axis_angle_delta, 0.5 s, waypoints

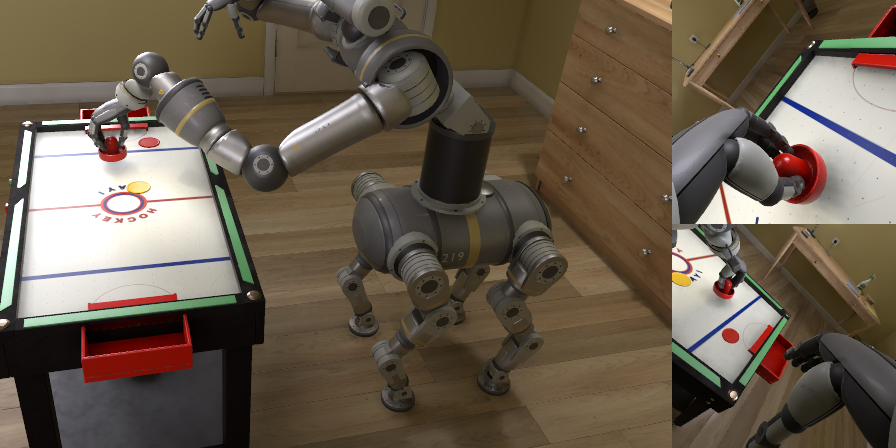R 596 -208 946, 0 0 -100, 100 0 0, 81, tips 13 -10 103, 18 89 104, 3 90 105, -11 90 102, -24 88 86. L 864 -5 782, -1 1 -100, -96 27 1, 21, tips 13 -22 104, 17 -56 105, 3 -56 105, -10 -50 102, -23 -52 91. Camera 853 1475 1533, -28 -79 -54, -96 28 8

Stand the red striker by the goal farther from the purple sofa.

right position: 0.0 0.0 0.0; rotation: 0.98 -0.07 0.17 0.2
left position: 1.8 -9.6 -0.2; rotation: -0.01 -0.62 -0.78 0.4; gripper: 0.7; thumb: 0.0 -0.8 -0.2; index: 0.0 0.5 -0.2; middle: 0.1 0.5 -0.2; ring: 0.0 0.0 0.0; little: 0.0 0.0 0.0
